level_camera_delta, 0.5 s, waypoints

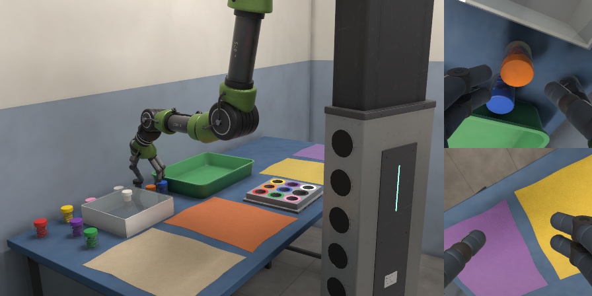R 540 326 1669, -1 100 0, -85 -1 -52, 60, tips 0 -39 145, 12 38 146, -12 38 146. L -266 477 1415, 7 98 19, -93 0 37, 49, tips 0 34 145, 12 -32 147, -12 -32 147. Base. Camera 555, -1 26 97, 100 3 0

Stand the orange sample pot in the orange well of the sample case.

R500500500500500500501t500500499i500500500m500500500 L500526500500500500501t500500500i500500499m500500499 B500500500
